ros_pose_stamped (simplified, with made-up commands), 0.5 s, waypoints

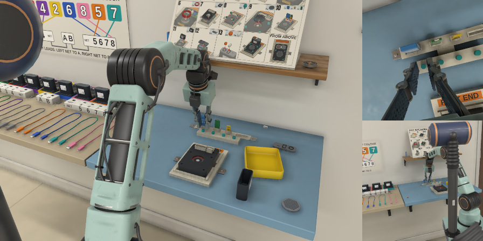R 636 226 52, 31 9 -95, 24 -97 -1, 20. Base. Camera -148 -317 578, 68 56 -48, 63 -77 -1
pose: {position: {x: 0.6361, y: 0.2257, z: 0.0524}, orientation: {x: -0.979, y: -0.117, z: -0.164, w: 0.026}}
gripper: {position: 0.0204}
base: {forward: 0.0000, left: 0.0000, turn_left: 0.000}

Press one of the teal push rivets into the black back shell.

pose: {position: {x: 0.6404, y: 0.2263, z: 0.0398}, orientation: {x: -0.979, y: -0.121, z: -0.160, w: 0.025}}
base: {forward: 0.0000, left: -0.0001, turn_left: 0.000}
